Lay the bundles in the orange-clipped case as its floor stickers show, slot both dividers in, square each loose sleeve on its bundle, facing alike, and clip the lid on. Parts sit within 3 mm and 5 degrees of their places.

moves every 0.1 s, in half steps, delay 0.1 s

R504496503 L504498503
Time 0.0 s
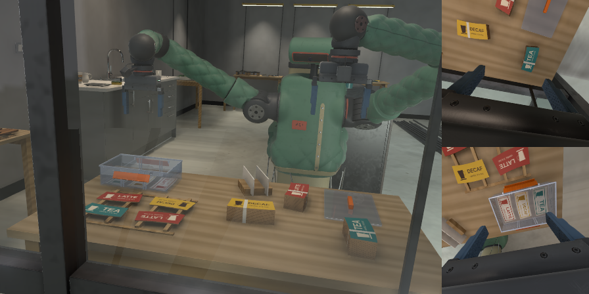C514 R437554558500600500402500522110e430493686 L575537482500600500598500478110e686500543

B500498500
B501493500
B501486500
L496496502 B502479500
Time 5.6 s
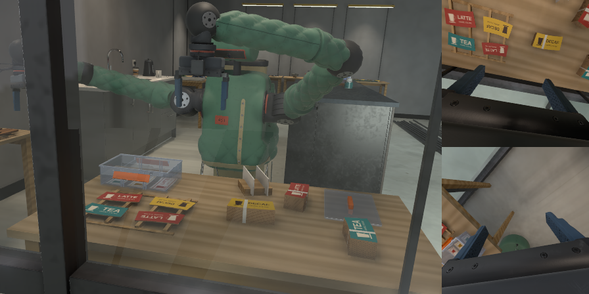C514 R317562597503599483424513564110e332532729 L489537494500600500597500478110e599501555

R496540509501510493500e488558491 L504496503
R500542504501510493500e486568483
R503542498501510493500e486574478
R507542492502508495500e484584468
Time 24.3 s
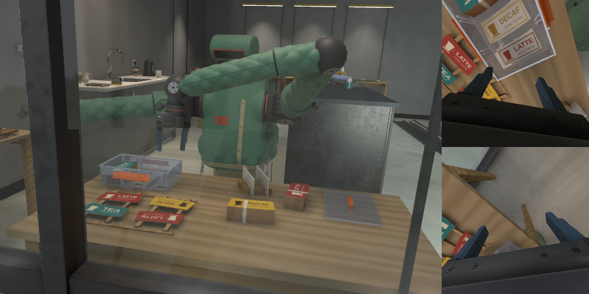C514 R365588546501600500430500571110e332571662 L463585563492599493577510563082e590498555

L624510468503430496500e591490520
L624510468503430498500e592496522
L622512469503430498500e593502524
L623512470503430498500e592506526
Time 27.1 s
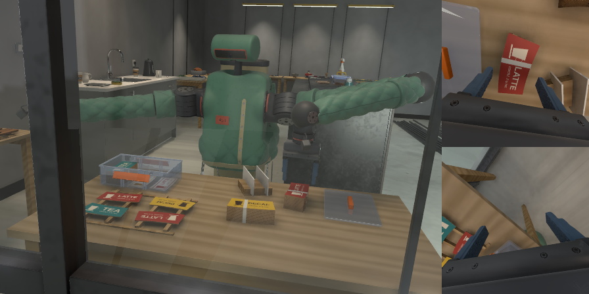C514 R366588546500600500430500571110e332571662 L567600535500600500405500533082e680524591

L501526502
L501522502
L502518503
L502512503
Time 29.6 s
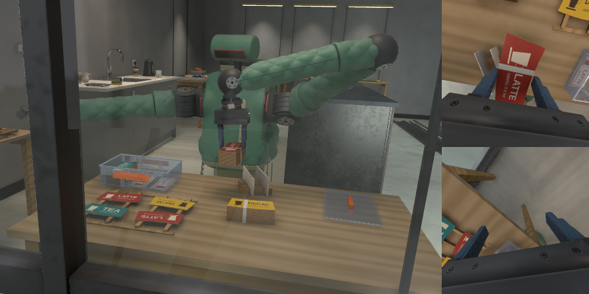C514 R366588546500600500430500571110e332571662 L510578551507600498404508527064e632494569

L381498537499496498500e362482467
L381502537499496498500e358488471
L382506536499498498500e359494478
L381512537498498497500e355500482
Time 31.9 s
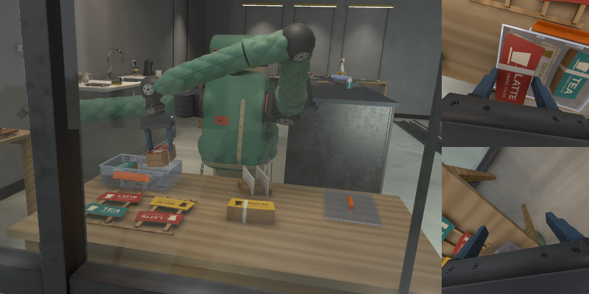C514 R366588546500600500430500571110e332571662 L451588568514599497403514521064e563489561

L505544502498500501500
L505544502
L504540503
L504536503
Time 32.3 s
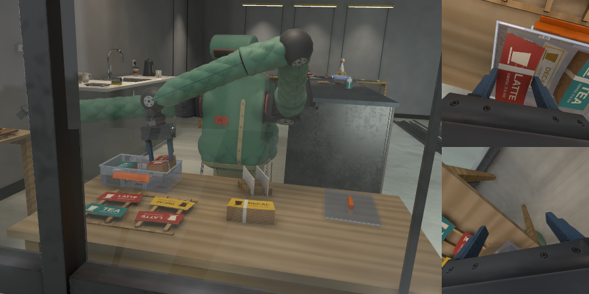C514 R366588546500600500430500571110e332571662 L451598568514599497403514521064e561493559

L503530501
L504524500
L504518500
L505508502
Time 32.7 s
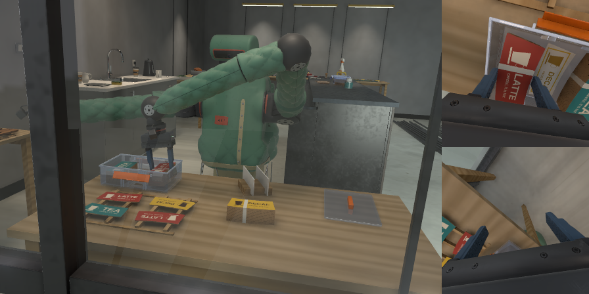C514 R366588546500600500430500571110e332571662 L452605568514599497403514521064e559497557

L504502503500500500510
L503498501500500500506
L501498502
hold
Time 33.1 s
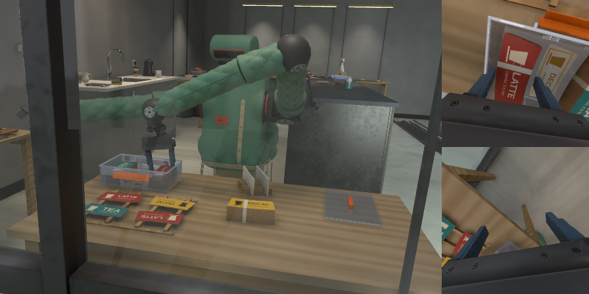C514 R366588546500600500430500571110e332571662 L452606568514599497403514521074e559498556

L501494502
L498480501
L495462503
L493446504
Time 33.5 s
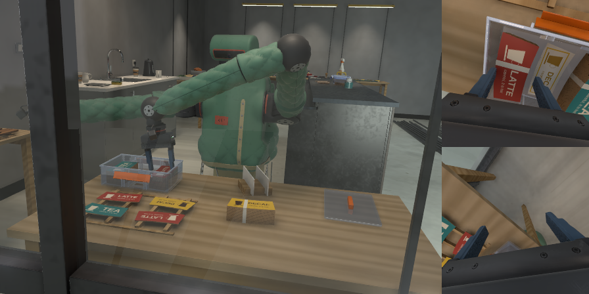C514 R366588546500600500430500571110e332571662 L451604568514599497403514521070e559497557

L495436503e497480511
L503438498500502500500
L518448488500508500512
L546462463501522502500
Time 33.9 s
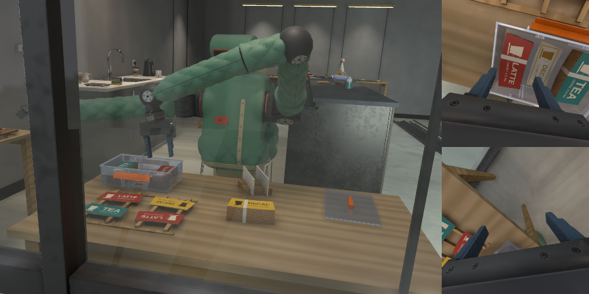C514 R366588546501600500430500571110e332571662 L451592568514599497404514522070e561491560

L572470440502536503500
L590486423503546505500
L595500420503550505500e605542476
L595508420502552503500e603546479
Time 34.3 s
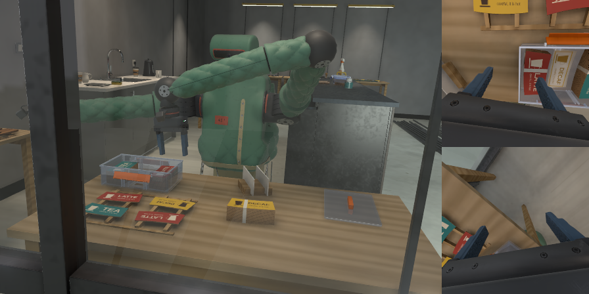C514 R366588546500600500430500571110e333571661 L466587554510599495413511548082e579494557

L591512422502554503500e598552482
L594516418502554503500e600558486
L597518419502554503500e595560490
L594518422504552503500e588558494
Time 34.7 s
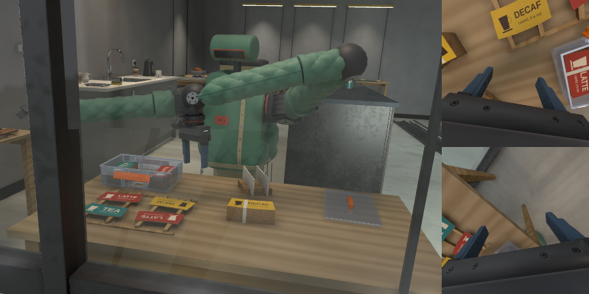C514 R365588546501600500430500571110e332571662 L486591537505600494438507578082e603503554

L596518421504552503500e581558498
L594520422504552503500e573556500
L592520423503554501500e565554502
L592520423504554500500e559552504
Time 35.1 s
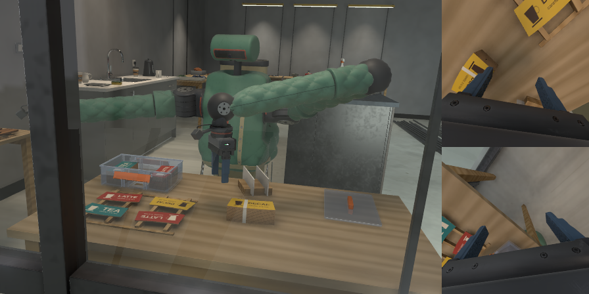C514 R366588546500600500430500571110e332571662 L506595520501600496472504596082e623514555

L591518424504550500500e551548506
L577512437503542501500e534536504
L559506454502532499500e522528502
L537502472502520499500
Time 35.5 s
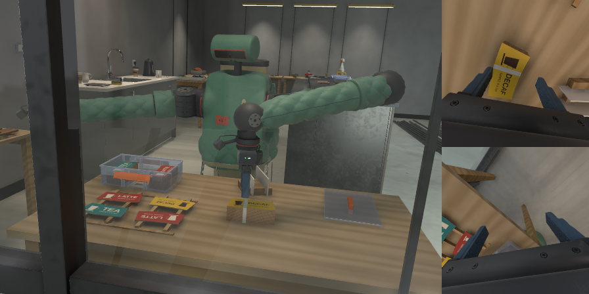C514 R366588546500600500430500571110e332571662 L523599505499600499506501600082e637522558

L522502486500512500500
L510498492500506500500
hold
hold
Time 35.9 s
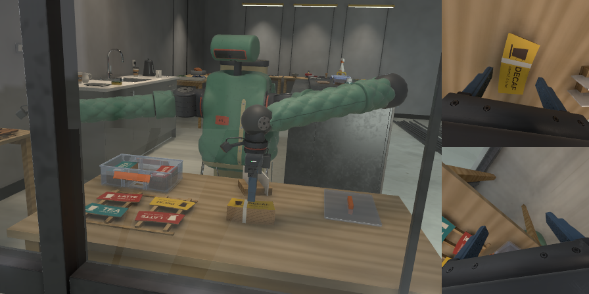C514 R366588546501600500430500571110e332571662 L527600502500600500514500599082e639524559

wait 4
L501498502
hold
hold
hold
L502508503
L502520503
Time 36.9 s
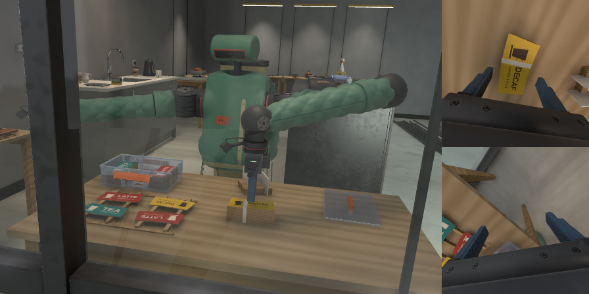C514 R366588546500600500430500571110e332571662 L527600502500600500514500599082e639524559

L504528503
L503528501
L504526503
L502520503
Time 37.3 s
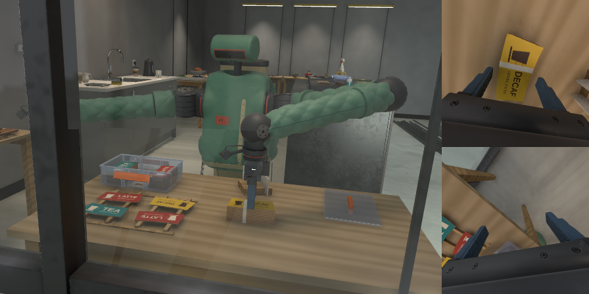C514 R366588546500600500430500571110e332571662 L527606502500600500514500599082e639527558

L501512502
L501504502498500501477
L503500501
hold
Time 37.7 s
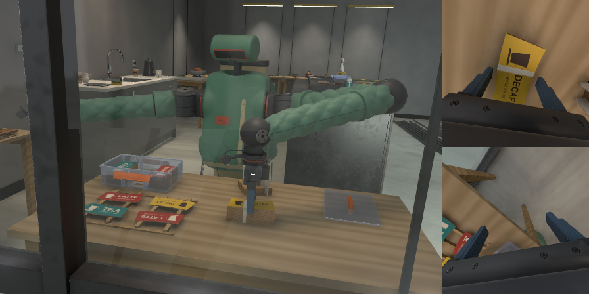C514 R366588546501600500430500571110e332571662 L527609503500600500514500599082e639529557

hold
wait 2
L501494502
L496476505500498500500e483492494
L486456512500492500500e479480496
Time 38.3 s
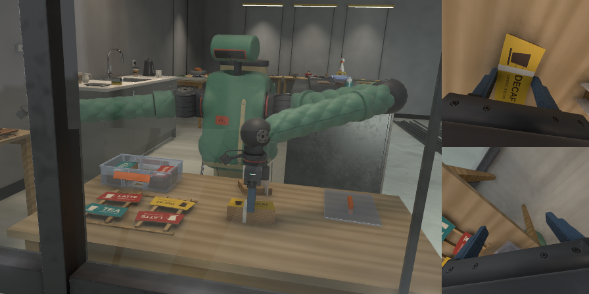C514 R366588546500600500430500571110e332571662 L527609502500600500514500599064e639529557

L463442532500480500500e466470492
L436440554500470500500e449466487
L414444568500460500500e433462482
L406456573500456500500e423464481
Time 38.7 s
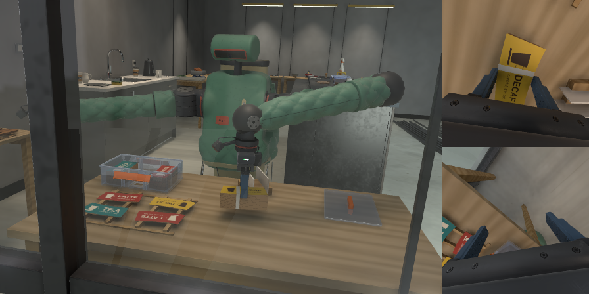C514 R366588546500600500430500571110e332571662 L519598508500600500500500600064e634521557

L402464575500454500500e416464480
L403472577501454502500e412466482
L403476577501454502500
L401476580501452502500
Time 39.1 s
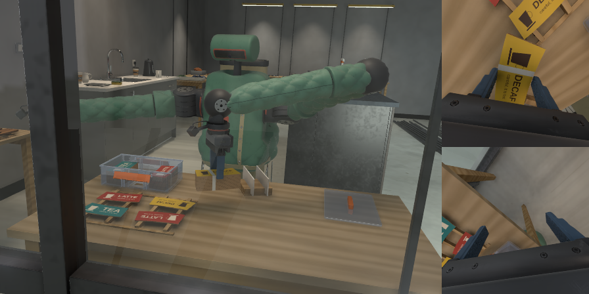C514 R365588546501600500430500571110e332571662 L498591524500600500468500595064e619512554

L401482578500454500500
L398484580500452500500e390468495
L400486579500452500500e388466500
L401488580500452500500e386470504
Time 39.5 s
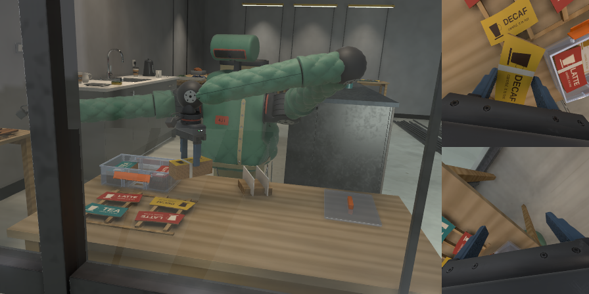C514 R366588546500600500430500571110e332571662 L476588540501600500437501578064e599504553

L401492578499454503500e385476507
L401494578499454503500e382480511
L401496578500454500500e381482516
L403498577500456500500e381484520
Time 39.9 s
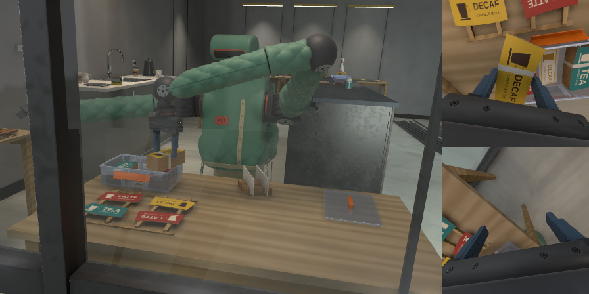C514 R365588546500600500430500571110e332571662 L454587556500600500415501552064e576496556

L420500565500462500500e399490520
L440500549501470502500
L463500532499482503500
L480498518499490503500
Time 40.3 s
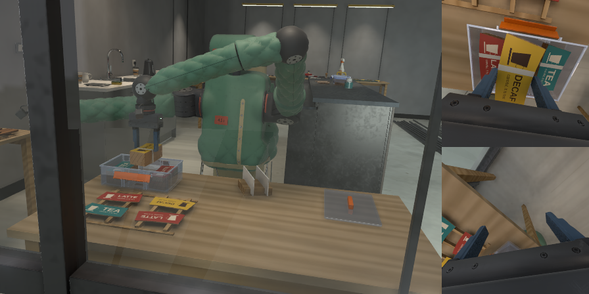C514 R365588546501600500430500571110e332571662 L436587570501600500404501526064e556491560

L493496508
L499496503500498500500
hold
hold
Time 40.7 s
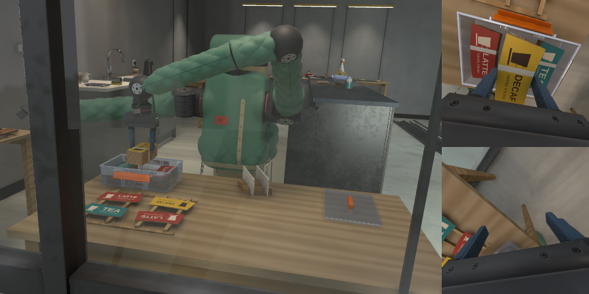C514 R366588546500600500430500571110e332571662 L433587572500600500402500522064e553491562

L504514503
L505530502
L504542500
L503544498
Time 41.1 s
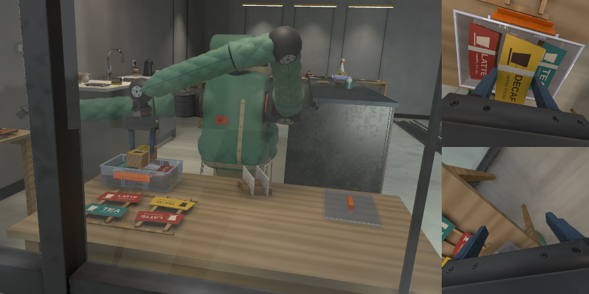C514 R365588546500600500430500571110e332571662 L433591572500600500402500522064e552492561

L503544501
L503540501
L504536503
L504532503
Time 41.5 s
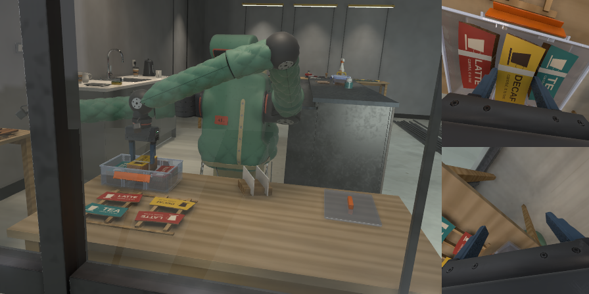C514 R366588546500600500430500571110e332571662 L434601571500600500402500522064e550496559

L502522503
L501516502500500500509
L503508501
L503504501500500500510
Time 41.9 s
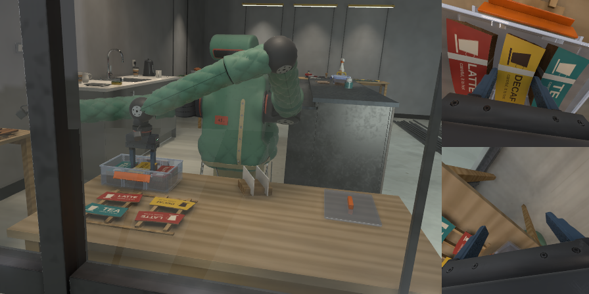C514 R366588546500600500430500571110e332571662 L434607572500600500402500521064e549499558

L503500501501500502506
hold
L503498501500500500500
L502496503500500500504
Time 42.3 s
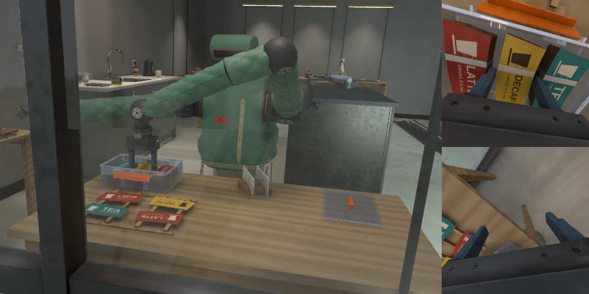C514 R366588546500600500430500571110e332571662 L434608571500600500402500521070e549500557

hold
hold
hold
L503498501500500500505
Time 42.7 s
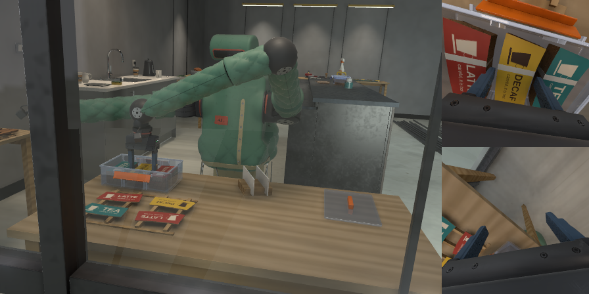C514 R366588546501600500430500571110e332571662 L434608572500600500402500521074e549500557

hold
L501494502
L501476502
L503454501
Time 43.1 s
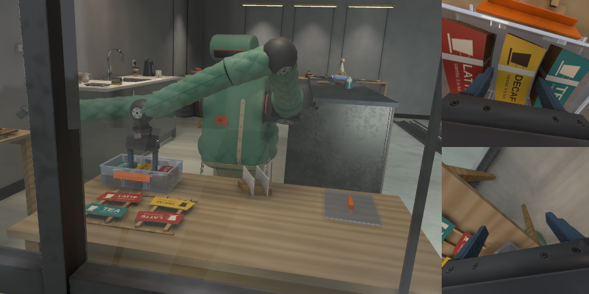C514 R366588546500600500430500571110e332571662 L434608572500600500402500521079e549500557

L509426500500498500500e513472511
L522406499500496500460e527462515
L553406496498492501460
L585424492500490500460
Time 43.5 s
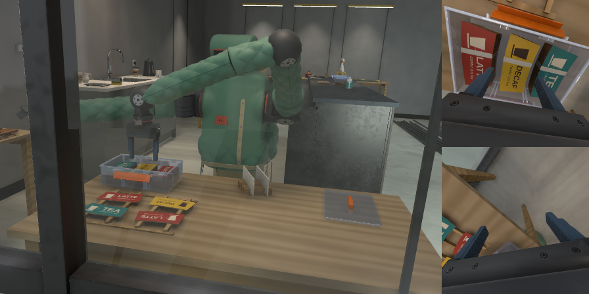C514 R366588546501600500430500571110e332571662 L435594571500600500402500520079e554492560

L607448486500488500460
L618470485500486500466
L620488486500486500500
L620496486502486499500
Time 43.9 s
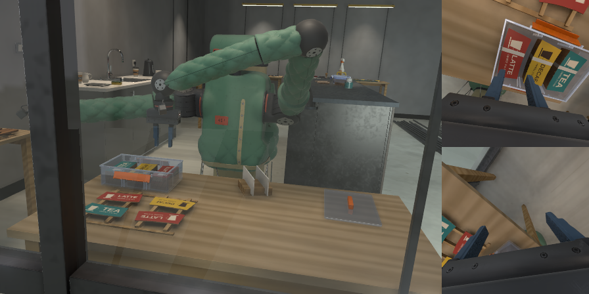C514 R366588546500600500430500571110e332571662 L456583569499600500401500512029e576485562

L620504486501486497500e600504504
L620510486499488498500e599506509
L620514486500488500500e602512510
L620518486500486500500e604520511
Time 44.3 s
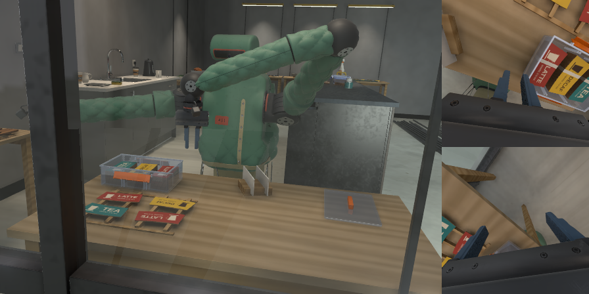C514 R366588546501600500430500571110e332571662 L481584566500600500400500502022e600484565

L618522487502486499500e599524514
L618524487501488497500
L616524486499488498500
L610526487500488500500
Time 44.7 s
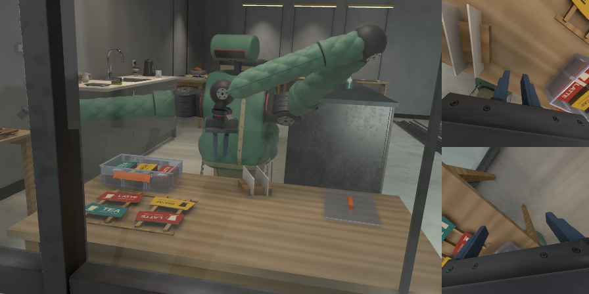C514 R366588546500600500430500571110e332571662 L506588563500600500400500492022e624488569

L589522492500490500500e575530520
L567518493499492498500e550518516
L541510496499494498500
L524506498
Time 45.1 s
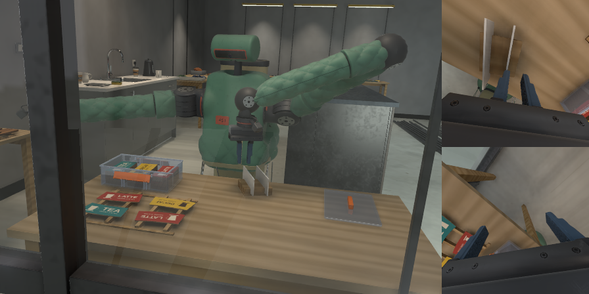C514 R366588546500600500430500571110e332571662 L525594560500600500401500485022e643493575

L513500499
L507498501
hold
hold
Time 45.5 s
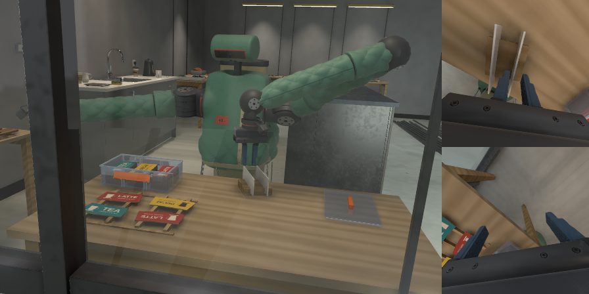C514 R365588546501600500430500571110e332571662 L528595560500600500401500483022e646495576

R522496506498496501460
R548498512498492501460e503496489
R577500519500486500460e505488484
R599502525500480500460e505492481
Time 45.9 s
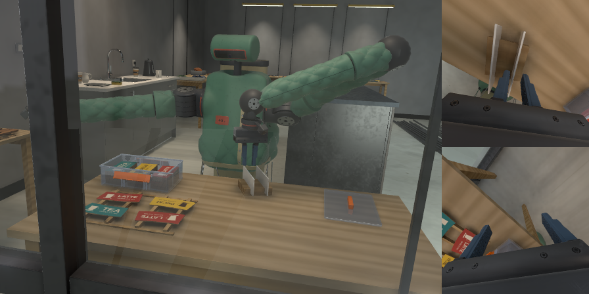C514 R370589547500600500428500569085e332570662 L528595560500600500401500483022e646494576

R614504528500478500460
R621506529500478500460
R621506529500478500480
R622506530500478500500e515496457
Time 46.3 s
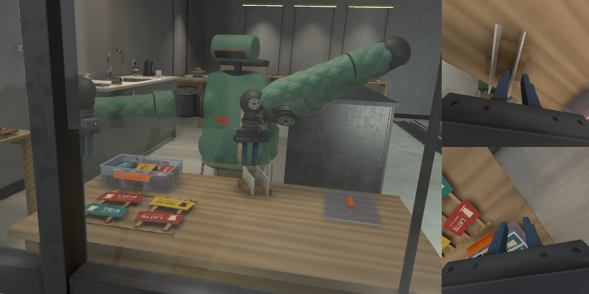C514 R393590552500600499418500557022e333570658 L529595560500600500401500483022e646495576

R624506530502476499500e517482452
R624506529502476499500e523490442
R621510529500478500500e527506437
R623508528500478500500
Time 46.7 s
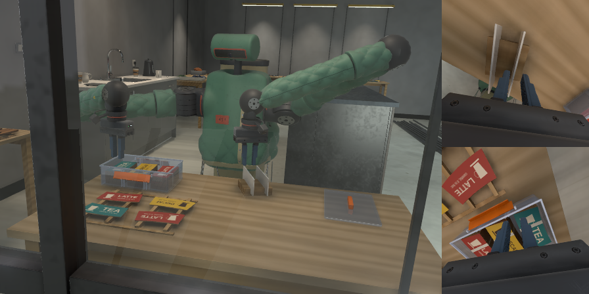C514 R418592559499600500409499542020e337568649 L529595560500600500401500483022e645494576

R621506529499478498500e537502427
R619510528501476497500e536484429
R606508526500480500500e535480435
R585506521500484500500 Le493502492
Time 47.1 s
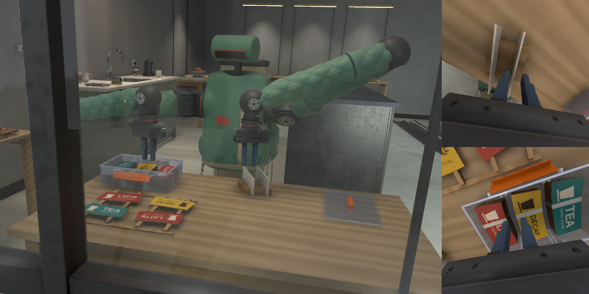C514 R444595565500600500404500527020e344567635 L528595560500600500401500483022e646495576

R547514515
R517522506
R500520500
R498526501
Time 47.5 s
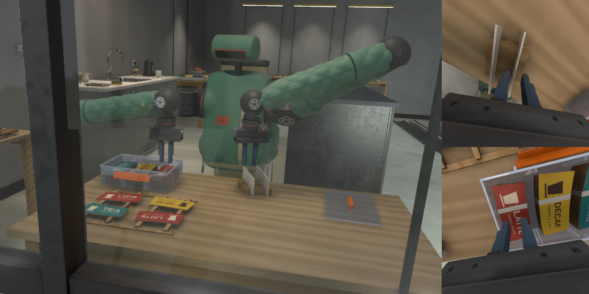C514 R455598567499600500402499520020e348567628 L529595560500600500401500484022e645494576

R499524503
R501522502
R501516502
R500512500
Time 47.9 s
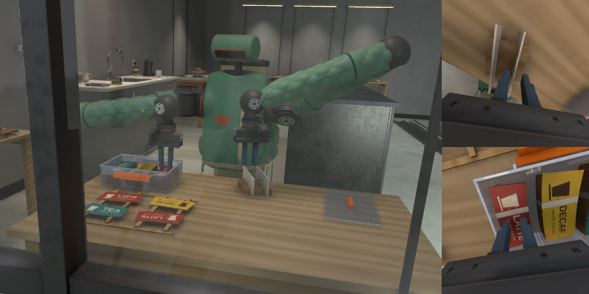C514 R455604567500600500402500520020e348570629 L529595560500600500401500483022e646494576

R501506502
R501502502
R501500502
hold
R499500503
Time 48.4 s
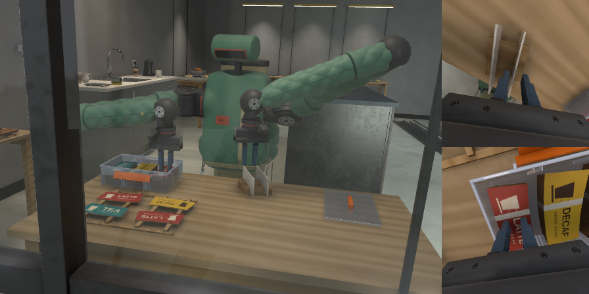C514 R455606567500600499402500520020e348571629 L529595560500600500401500483022e646494576

R497500502500502500500
R495500503500504500500
R495500503500504500500
hold
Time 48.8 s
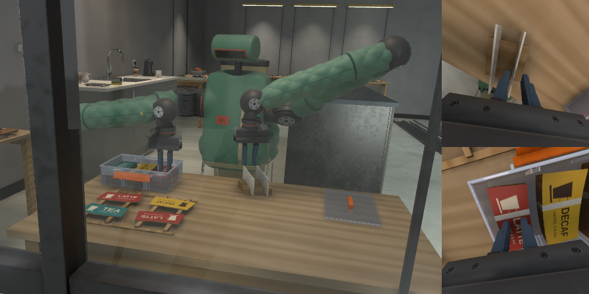C514 R454606567500600500402500522020e347571630 L529595560500600500401500483022e645494576

R499500503500502500500
R499496503e503496496
R499490503
R501482502
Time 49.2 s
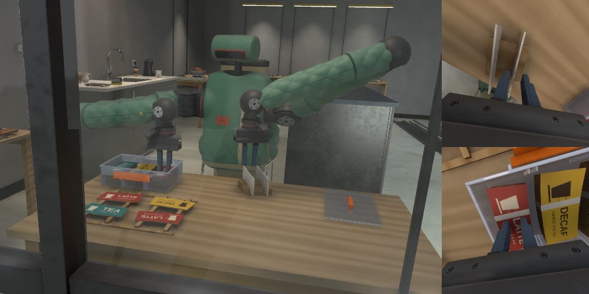C514 R454605567500600500403500523020e347571630 L529595560500600500401500483022e646495576

R501472502
R501464502
R501458502
R501460502
